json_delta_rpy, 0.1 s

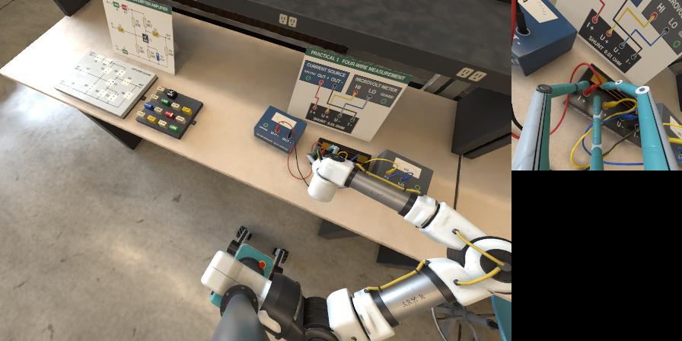R 632 -53 79, 77 7 -64, 19 -98 12, 27, tips 0 -23 199, 15 10 199, -15 10 199. Base. Camera 158 21 851, 31 18 -93, 48 -88 0

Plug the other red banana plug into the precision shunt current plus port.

{"arm": {"position": {"x": 0.7, "y": -0.6, "z": 1.2}, "rotation": {"roll": -1.3, "pitch": 6.9, "yaw": 1.8}, "thumb": {"thumb_x": 0.0, "thumb_y": 1.0, "thumb_z": 0.4}, "middle": {"middle_x": -0.2, "middle_y": -0.3, "middle_z": 1.1}}}
